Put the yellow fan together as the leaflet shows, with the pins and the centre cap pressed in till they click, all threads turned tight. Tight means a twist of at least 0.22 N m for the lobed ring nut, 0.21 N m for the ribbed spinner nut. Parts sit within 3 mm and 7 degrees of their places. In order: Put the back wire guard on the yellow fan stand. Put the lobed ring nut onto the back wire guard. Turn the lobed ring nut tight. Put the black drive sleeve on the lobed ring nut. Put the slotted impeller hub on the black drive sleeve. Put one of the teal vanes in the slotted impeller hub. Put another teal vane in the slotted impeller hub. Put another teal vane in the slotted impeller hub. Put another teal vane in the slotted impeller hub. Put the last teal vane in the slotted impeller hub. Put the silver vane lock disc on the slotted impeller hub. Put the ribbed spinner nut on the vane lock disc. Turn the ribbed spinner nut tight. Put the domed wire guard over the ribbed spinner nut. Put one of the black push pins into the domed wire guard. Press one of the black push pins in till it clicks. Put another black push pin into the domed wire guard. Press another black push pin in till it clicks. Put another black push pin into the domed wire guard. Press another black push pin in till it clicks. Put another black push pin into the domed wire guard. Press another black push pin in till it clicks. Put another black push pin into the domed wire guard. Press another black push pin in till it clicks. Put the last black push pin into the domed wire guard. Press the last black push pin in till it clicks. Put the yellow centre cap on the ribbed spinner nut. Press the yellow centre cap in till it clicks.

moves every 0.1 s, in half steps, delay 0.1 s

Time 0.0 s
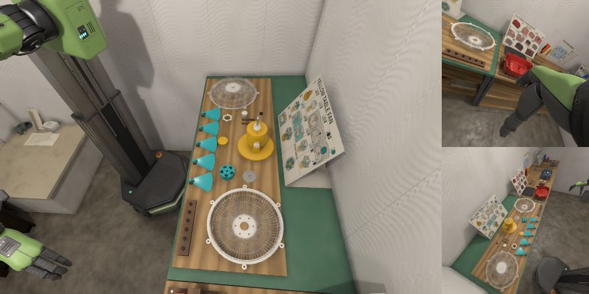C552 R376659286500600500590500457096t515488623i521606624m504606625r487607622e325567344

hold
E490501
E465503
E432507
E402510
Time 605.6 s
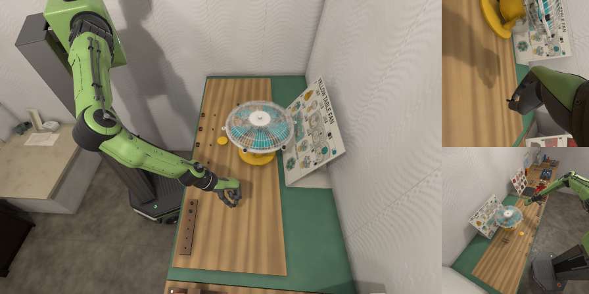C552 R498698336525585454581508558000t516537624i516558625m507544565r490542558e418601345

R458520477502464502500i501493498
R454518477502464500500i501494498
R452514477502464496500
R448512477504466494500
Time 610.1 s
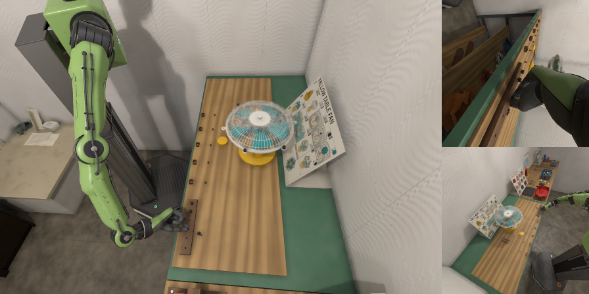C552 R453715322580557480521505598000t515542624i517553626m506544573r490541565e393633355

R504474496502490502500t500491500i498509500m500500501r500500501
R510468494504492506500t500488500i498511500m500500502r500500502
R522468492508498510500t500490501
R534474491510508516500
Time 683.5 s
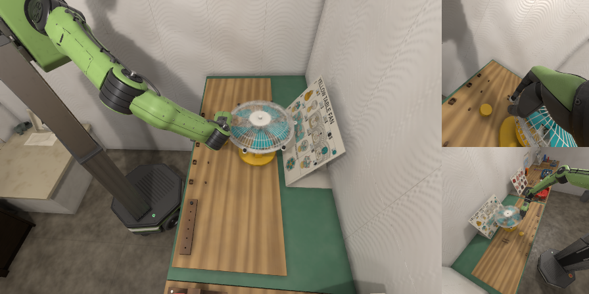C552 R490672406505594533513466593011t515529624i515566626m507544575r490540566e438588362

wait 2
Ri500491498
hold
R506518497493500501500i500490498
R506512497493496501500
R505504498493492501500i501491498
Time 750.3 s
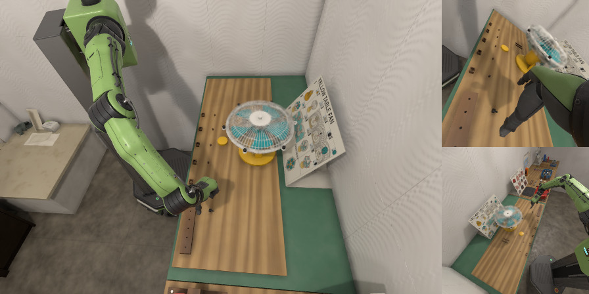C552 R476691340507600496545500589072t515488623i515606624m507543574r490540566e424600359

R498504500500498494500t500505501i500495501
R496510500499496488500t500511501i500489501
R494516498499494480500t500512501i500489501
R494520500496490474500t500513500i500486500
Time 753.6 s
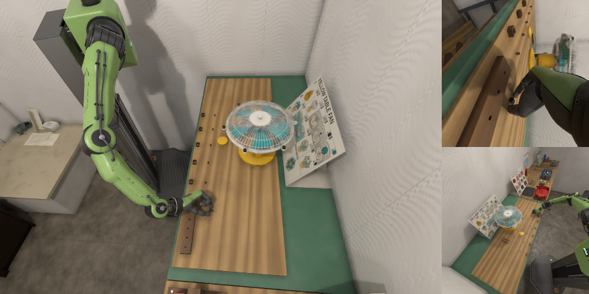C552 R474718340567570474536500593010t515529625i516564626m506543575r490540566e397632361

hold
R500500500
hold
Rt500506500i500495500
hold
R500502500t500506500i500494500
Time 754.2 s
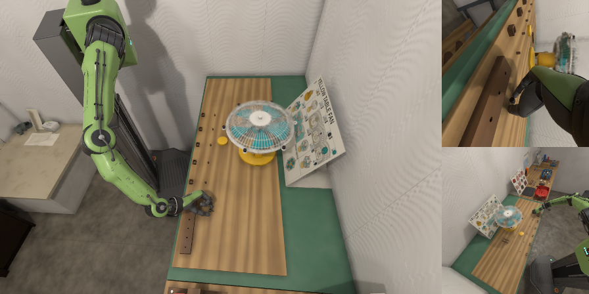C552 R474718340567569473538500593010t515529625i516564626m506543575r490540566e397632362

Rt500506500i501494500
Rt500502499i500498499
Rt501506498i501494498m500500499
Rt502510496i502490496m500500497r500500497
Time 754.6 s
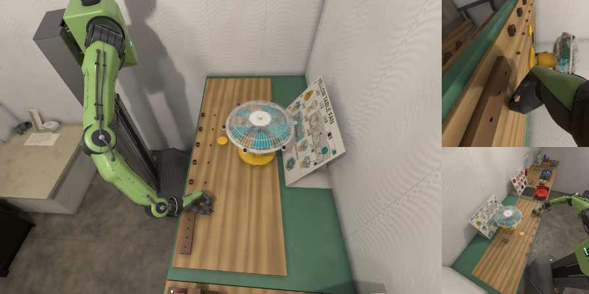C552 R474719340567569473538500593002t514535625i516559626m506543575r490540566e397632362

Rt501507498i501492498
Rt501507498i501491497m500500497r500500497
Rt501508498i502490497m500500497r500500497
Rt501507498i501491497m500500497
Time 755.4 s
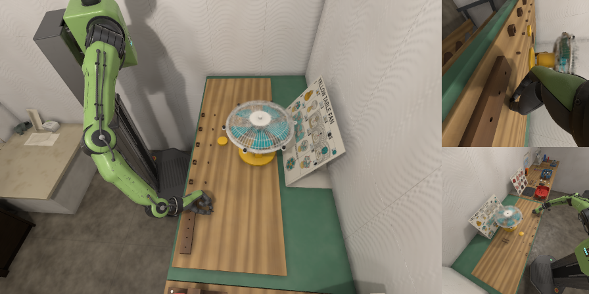C552 R474719340567569473537500593000t515536624i516558625m507544569r490540560e397632362

R500478500500490500500t501504499i501496499r500501499
R500474502500486500500r500501500
R498470502500484500500m500500501r500500501
R498474500500486500500r500500502
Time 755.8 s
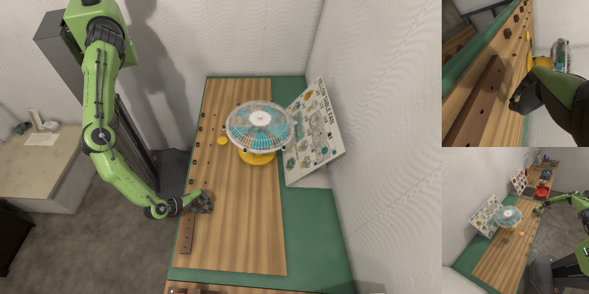C552 R474714340569570479530499596001t515535624i516559626m507544565r490542558e399628360

R500482500498490498500
R500490502
R498496502500500500500
hold
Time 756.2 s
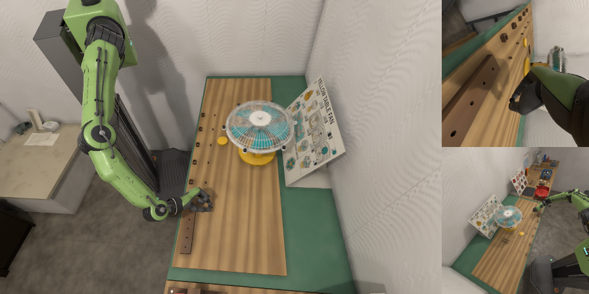C552 R474710340571569484522500598001t515535624i516559626m507544566r490542559e400625359

hold
R500498500504502504500
R498496498510506507500
R494496498517510511500
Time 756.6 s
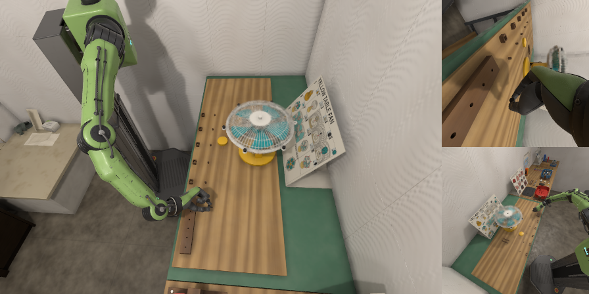C552 R474710340570570484523499597001t515535624i516559626m507544566r490542559e400625359

R492496497521514515500
R492496499523518517500
R492496499523520517500
R492498497523522517500
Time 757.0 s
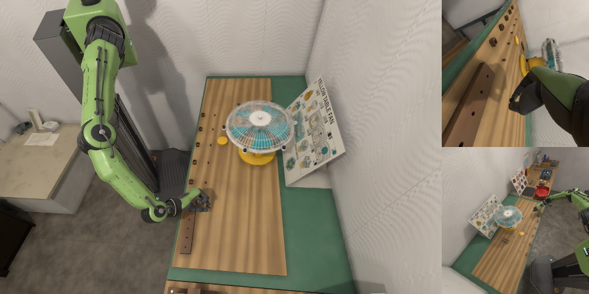C552 R472709340562577488531490594001t515535624i516559626m507544566r490542559e401624359

R492496497523522517500
R492496499525522516500
R492496499525522516500
R492498497523522517500
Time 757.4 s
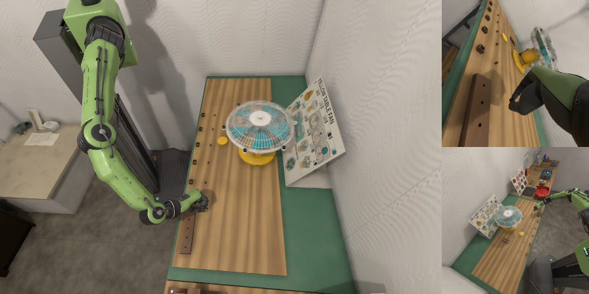C552 R470709339549587495550477584001t515535624i516559626m507544566r490542559e401624359

R492498497523522517500
R490498497523522517500
R490498497523522515500
R492498497523524515500
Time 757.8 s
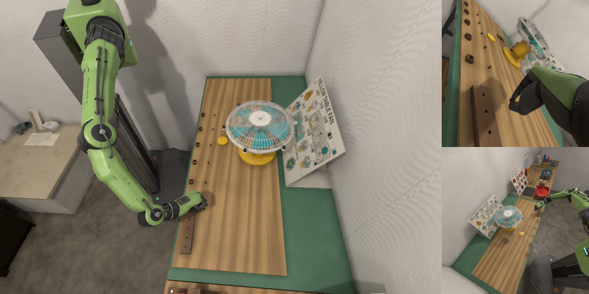C552 R468709339538592502564472571001t515535624i516559626m507544566r490542559e401624359

R492498497523524515500
R492498497523524515500
R490500497523524515500
R490500495521524515500
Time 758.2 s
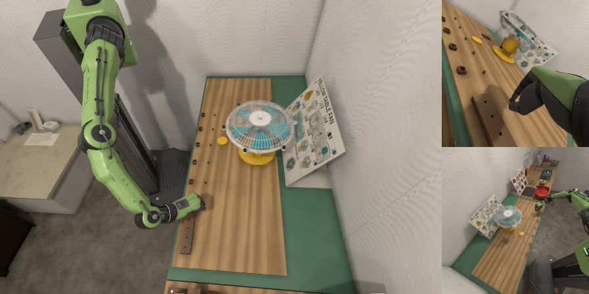C552 R466709338529595513578469554001t515535624i516559626m507544566r490542559e401625359

R490500495521524515500
R490500497523524515500
R490500497523524515500
R490498497523524515500
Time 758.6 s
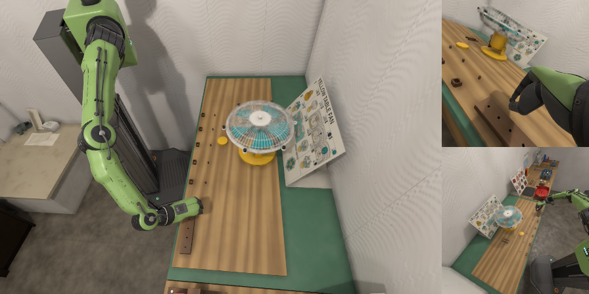C552 R463709338522595524589471534001t515535624i516559626m507544566r490542559e400626359

R490500495523524515500
R490500497523524513500
R490500497523524513500t502504499m500500501
R490500495523524513500
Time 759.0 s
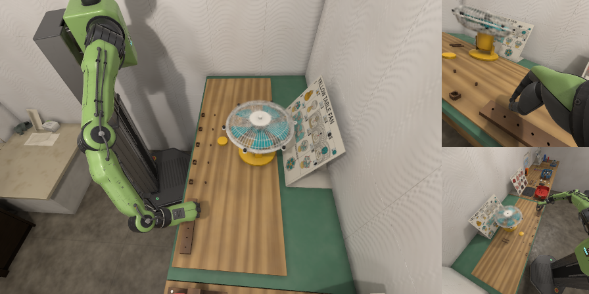C552 R461709337517591537597477513001t515535624i516559626m507544566r490542559e399627359

R490500495523526513500
R490502497523526513500
R488502497523524513500
R488500497523524513500
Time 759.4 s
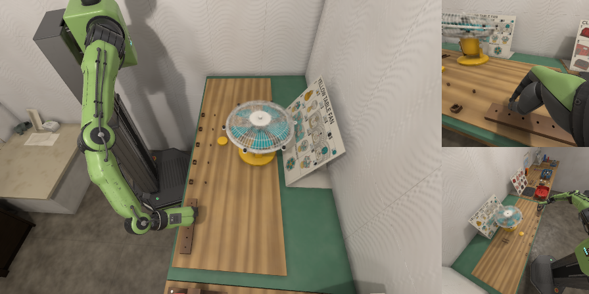C552 R459709337517584551599488489001t516535624i516559626m507544567r490542559e398628360

R488500497523524513500
R490504497523524513500
R490508499519522509500
R492514499512518505500
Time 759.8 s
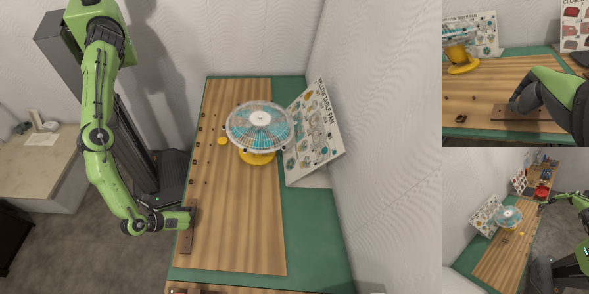C552 R456709336519576562596500470001t517535624i516559626m507544567r490542559e397629360

R496518500506514504500
hold
hold
R500500500
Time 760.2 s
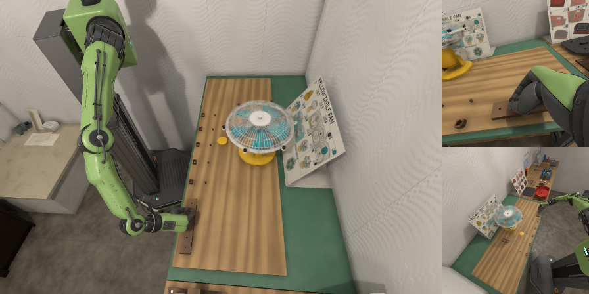C552 R455712336523573564592506461001t517535624i516559626m507544567r490542559e395631361

hold
R500500500500500498500t499504499
R498504504502502496500
R496506506502502494500
R496508506502502496500
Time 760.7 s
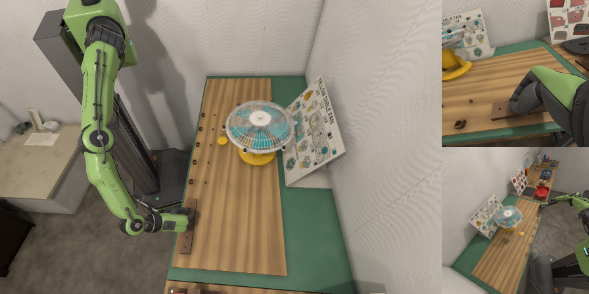C552 R455712336524573564592505461001t516535624i516559626m507544567r490542559e395632362

R498506504500502498500
R500504502
hold
hold
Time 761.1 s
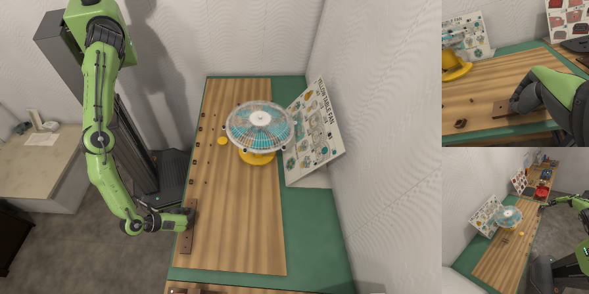C552 R455713337526571565591503460001t515535624i516559626m507544567r490542559e395634363

hold
R500502500500502500500
R498506502
R498508502500504500500
R500506502
R500504500500504500500
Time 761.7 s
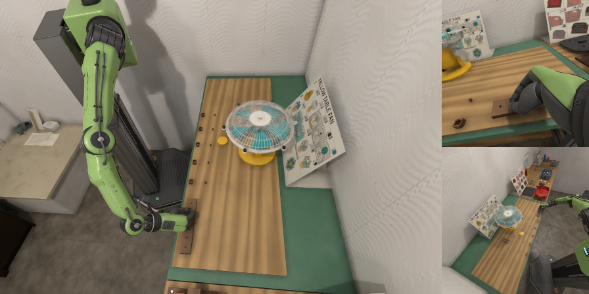C552 R455715337527571564591503458001t515535624i516559626m507544567r490542559e394635363

R500504500
hold
hold
R500502502t500502499i500498499
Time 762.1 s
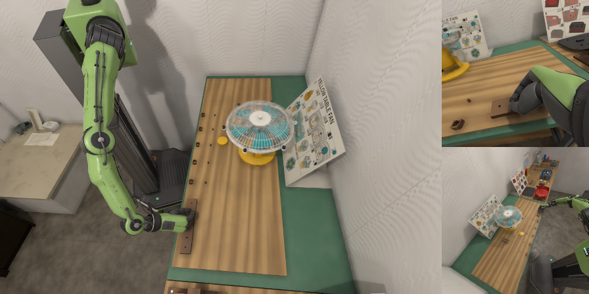C552 R455715337529571564590503457001t516535625i516559626m507544567r490542559e394635363

Rt499500500i500499500
Rt500498500i500502500
Rt500497500i500503500
Rt500496500i500505500
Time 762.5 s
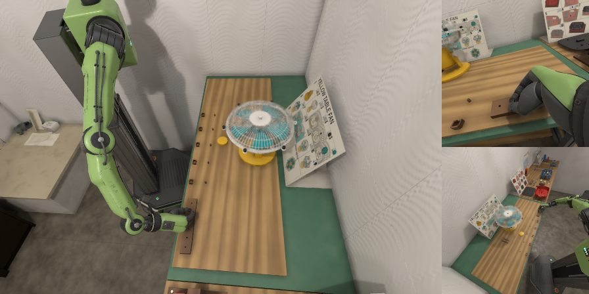C552 R455715337529571564590503457002t516534624i516559626m507544567r490542559e394635363

Rt499494500i499506500m500500502r500499502
Ri499506500r500499504
Rt498495500i498506500m500501503r500499505
R500496500500498500500m500500502r500499504
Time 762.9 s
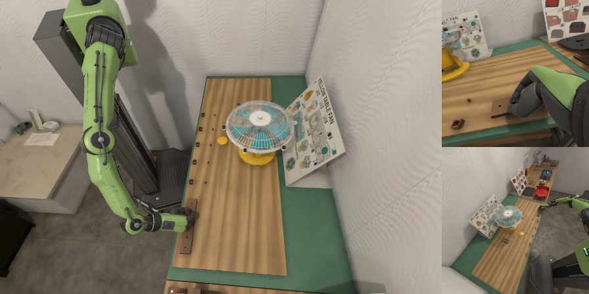C552 R455715337529571564590503457010t516529624i516563625m507544569r490541562e394635363

R502486500500494500500i498504501m499500502
R502480500496488500500t499500500i499502501m499500502
R502482500490484499500t500502500i500499500m500500502r500500501
R500488502486482497500i500497500m500500502
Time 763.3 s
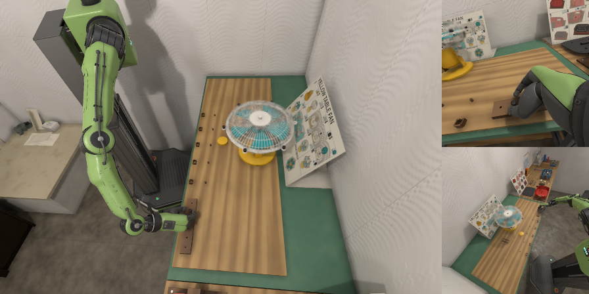C552 R455713337525573564593502462014t514527624i515568626m506544572r490540565e395634362

R502492504482480497500m500500502
R502494504478478495500i500498500
R502496504478476495500m500500501
R502496504478474495500
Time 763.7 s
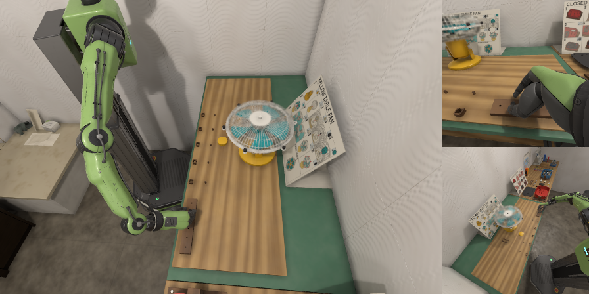C552 R455712337518581556597494477011t515529624i515565626m506544574r490540566e396630361

R502496504478474495500
R502496504478474495500
R502494504478474495500
R500496506480474495500
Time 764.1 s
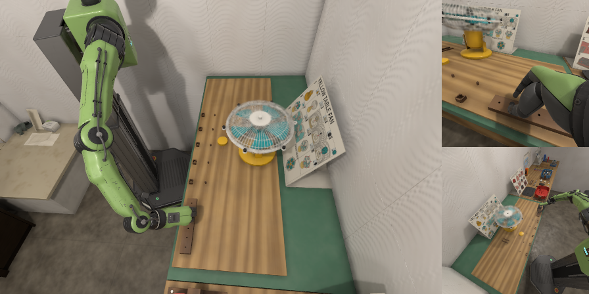C552 R455711337511589545599489498011t515529624i515565626m506544574r490540566e397626359

R500496504480474495500
R502496504480474495500
R502496504480474495500
R500496506480472495500
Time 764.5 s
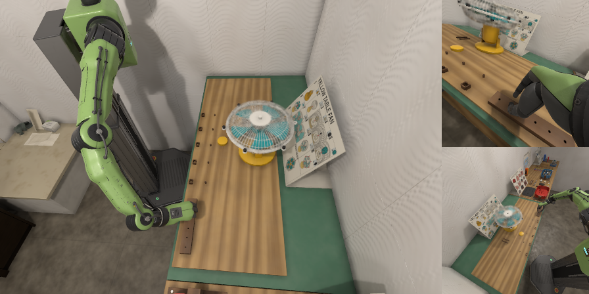C552 R455711338507594534598487516011t515529624i515565626m506544574r490540566e398623358

R500496506480472495500
R500496504482472495500
R500498504482474495500
R500498504482472495500
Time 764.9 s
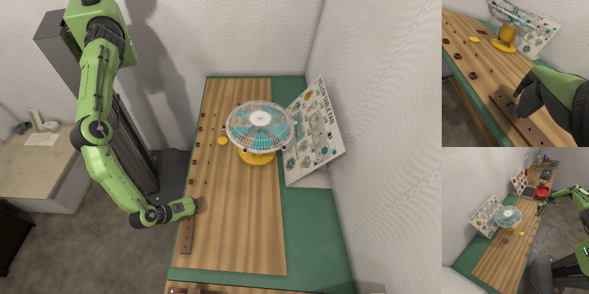C552 R456710338505598522592487538011t515529624i515565626m506544574r490540566e401619357

R500496504482472497500
R500498504484474497500
R500498504486476497500
R498502504490484497500
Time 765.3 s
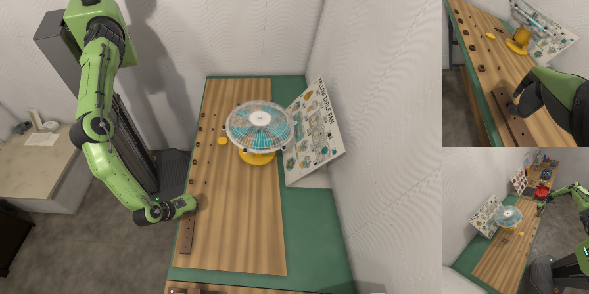C552 R456710338504599510582491557011t515529624i515565626m506544574r490540566e403615356

R500508502494496498500
R498510500496504498500
hold
R500500502
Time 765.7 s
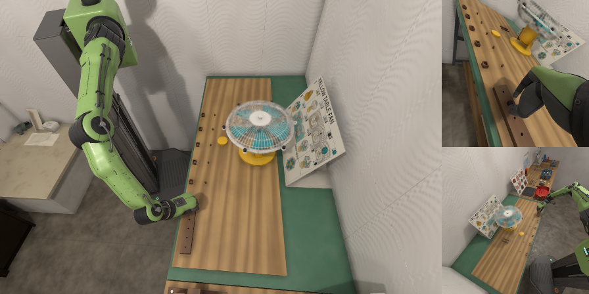C552 R456712338506600504578493562011t515529624i515565626m506544574r490540566e403614356

hold
hold
R500504500500504502500
R500506500500506502500
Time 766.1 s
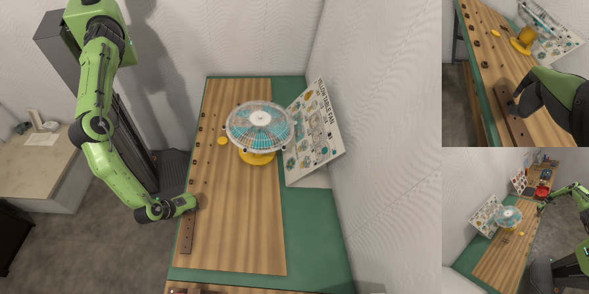C552 R456712338506600504578493562011t515529624i515565626m506544574r490540566e403614356

R500510502502508502500
R500510502502508500500
R500508500500508500500
R500506500498506500500
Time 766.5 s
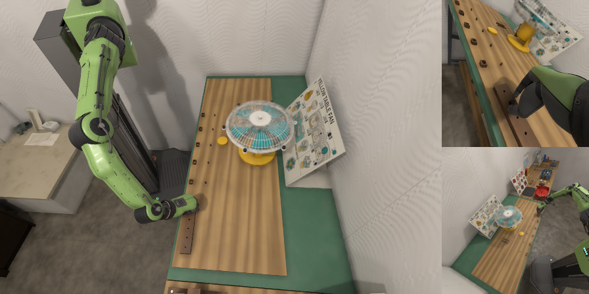C552 R456714339505600505582493557011t515529624i515565626m506544574r490540566e402615356

R500504502500504500500
hold
hold
R500498500t501504500i501495500
R500496500498498500500i501494500
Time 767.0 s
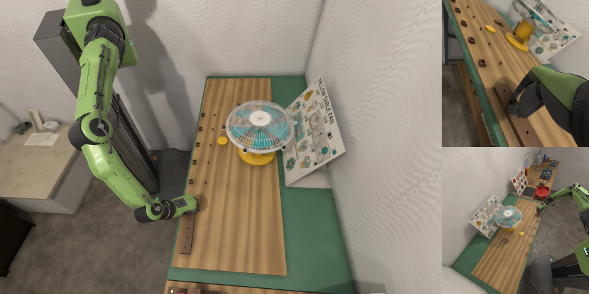C552 R456715339505600504583493555011t515529624i515565626m506544574r490540566e402616356

Rt500504500
Rt500504500i500494500
Rt500504500i501495500
Rt500504500i500496500
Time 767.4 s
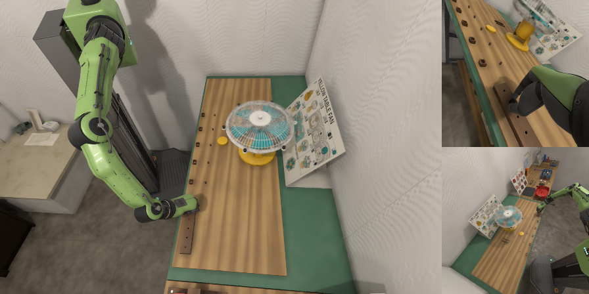C552 R456714338505600504583494556004t515533624i516560626m506544574r490540566e402615356

Rt500505498i501494497
Rt501511496i502487495m500500497r500500497
Rt502517494i503482493
Rt502517494i503484494m500500497r500500497
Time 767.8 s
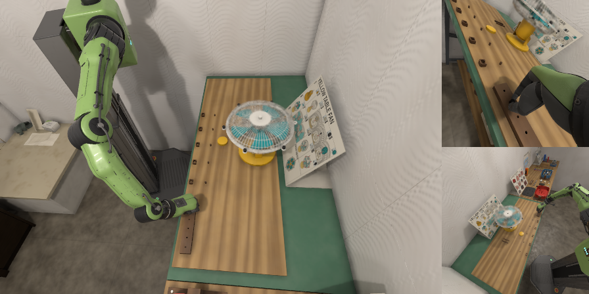C552 R456714338505600504583494556002t515534624i516557625m506544573r490540565e402615356

Rt502517494m500500497r500500497
R500496500500496500500m500500497r500500497
R500490500500492500500i502484493m500500497
R500484500500486500500m500500497r500500497
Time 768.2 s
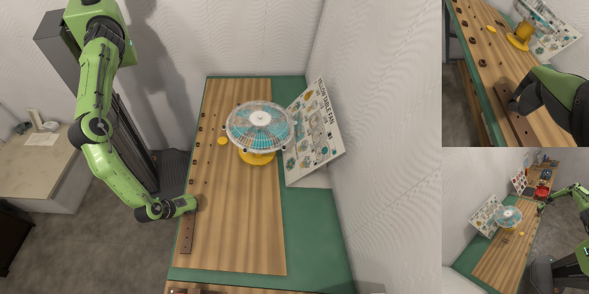C552 R456714339505600504583494556000t515535624i517556625m506544570r490540562e402615356

R500480500502484500500
R500480500502484500500m500500497r500501497
R500480500500484500500
R500482500500486500500i503485494m500500497
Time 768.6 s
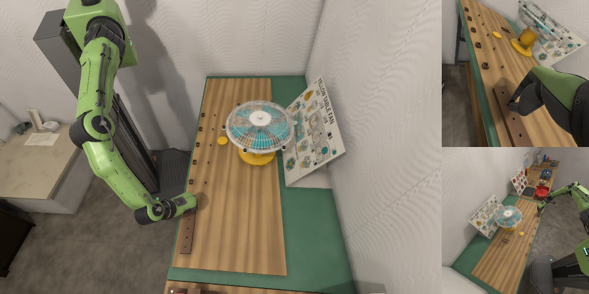C552 R456711338505600505577493564000t515535624i516556625m506544567r490540558e405613356

R500486502500488500500r500501499
R498492502
hold
Rm500501499r500501499
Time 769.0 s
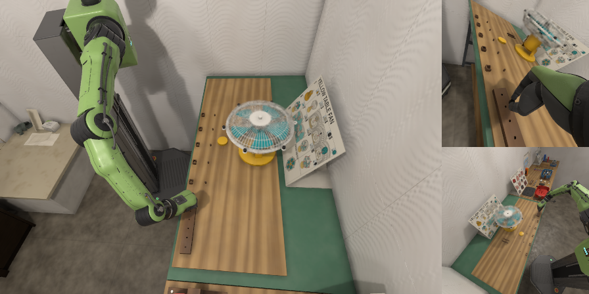C552 R456707338505600505570493571000t515535624i517556625m507544564r490542556e407611356

hold
R500500502
R502504502496502504500
R502510502490502507500
R504514502489504509500
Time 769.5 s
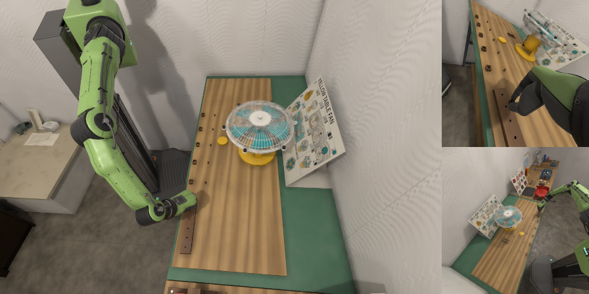C552 R456708339503600505570494571001t515535624i517556625m507545563r490543556e407611356

R504514504491506509500t503517494
R502512502494508506500
R502510500498508502500
hold
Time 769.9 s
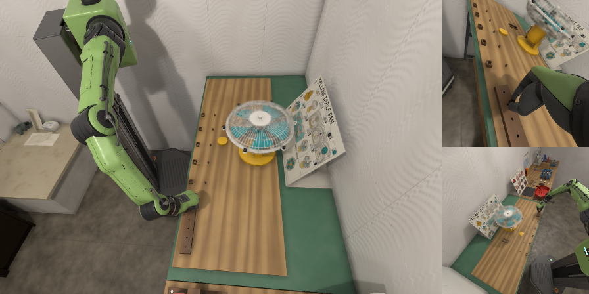C552 R456711339498600498573503568001t515535624i517556625m507545563r490543556e409609356

hold
R500500500
hold
hold
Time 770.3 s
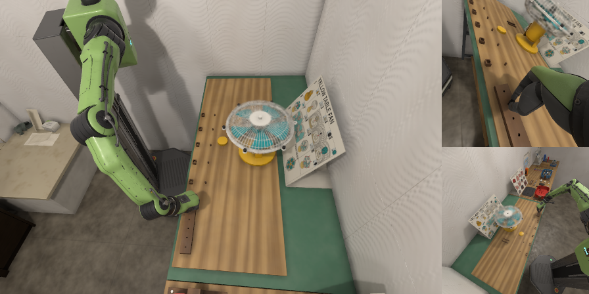C552 R456711339498600498575503566001t515535624i517556625m507545563r490543556e408609356

R500502500500504500500
R500506500500508500500t504518494
R500508500500510500500
R500508502500510500500
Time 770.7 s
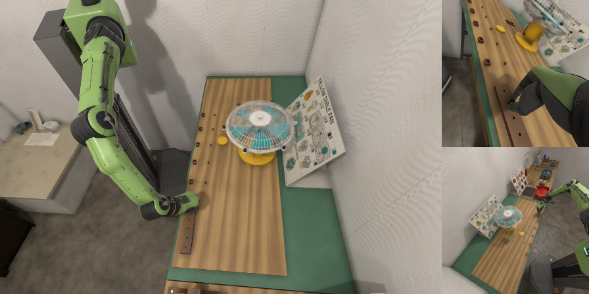C552 R456712338498600498577503564001t515535624i517556625m507545563r490543556e408610356

R500508502500508500500
R500506500500506500500
R500502500500504500500
hold
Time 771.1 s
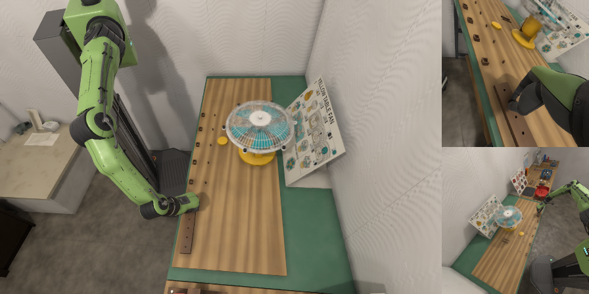C552 R456714339497600498580503559001t516535624i517556625m507545563r490543556e407611356

hold
Rt501509497i500492497
Rt500501500i500499500
Rt500498500i500502500
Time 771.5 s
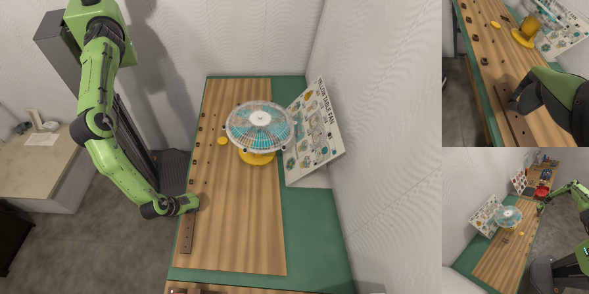C552 R456714339497600498581503559001t517535624i517556625m507545563r490543556e406611356

Rt500497500i501503500
Rt500497500i500504500
Ri500503500
Ri499503500m500500502r500499503
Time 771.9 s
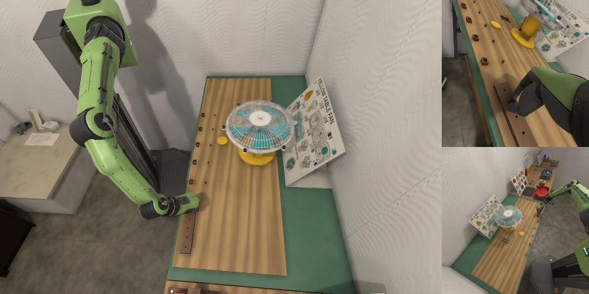C552 R456714339497600498581503559006t516531624i517559625m507545563r490543556e406611356

Rt499500500i499502500m500499506r500499505
R498502500500502498500i499502500m500499504r500499505
R498504500502504496500i499501500m500499507r500499506
R498504500502506496500m500501504r500499505
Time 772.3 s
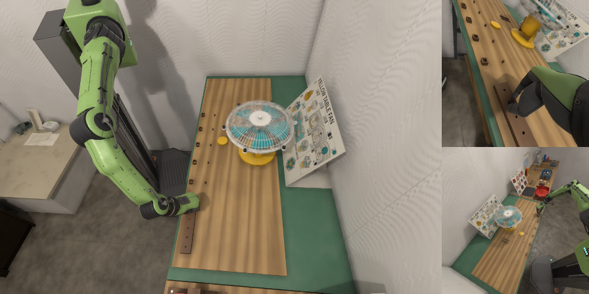C552 R456714339497600498581503559008t516531625i516562625m507544566r490542559e406611356

R500504502r500499504
R500502502500504500500m500500502r500499503
Rm499500502
hold
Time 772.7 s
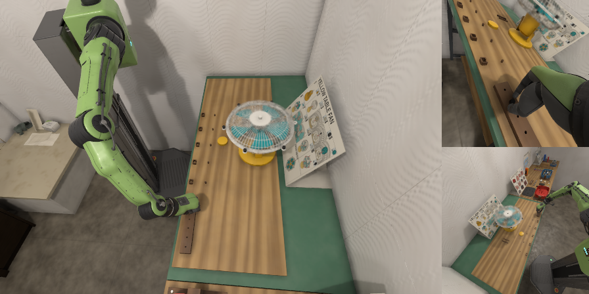C552 R456715339499600500583501556008t515531625i515563625m507545571r490540565e405612356

Rm500500502
hold
Rm500499501
R500500500m500499501
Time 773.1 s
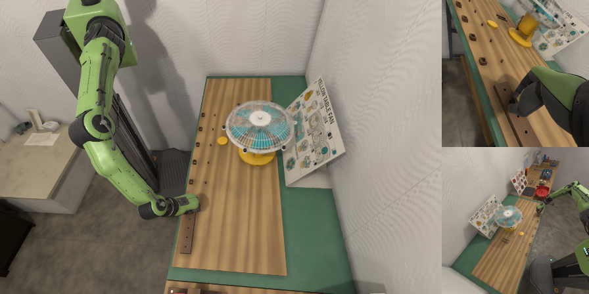C552 R456715339499600500583501556008t515531625i515563625m506544574r490540566e405612356

Rt499506500i500495500
hold
R498500500t500506500
Rt500502500
Rt501507498i501492498m500500499r500500499
